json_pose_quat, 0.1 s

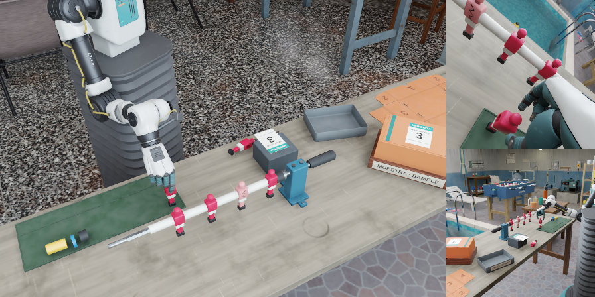R 508 -289 111, -4 2 -100, 92 -38 -4, 25, tips 15 19 124, 15 75 126, 7 43 70, -10 42 60, -22 40 54. Base. Camera 1232 -856 1060, -49 56 -67, 77 64 -2
{"arm": {"position": [0.508, -0.289, 0.111], "rotation": [0.018, -0.831, -0.556, 0.011], "gripper": 0.025, "thumb": [0.015, 0.019, 0.124], "index": [0.015, 0.075, 0.126], "middle": [0.007, 0.043, 0.070], "ring": [-0.010, 0.042, 0.060], "little": [-0.022, 0.040, 0.054]}, "base": [0.000, 0.000, 0.000]}

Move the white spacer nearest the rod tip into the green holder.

{"arm": {"position": [0.516, -0.300, 0.143], "rotation": [0.002, -0.831, -0.556, 0.002], "gripper": 0.024, "thumb": [0.015, 0.020, 0.124], "index": [0.015, 0.073, 0.126], "middle": [0.006, 0.044, 0.074], "ring": [-0.010, 0.042, 0.064], "little": [-0.022, 0.039, 0.056]}}
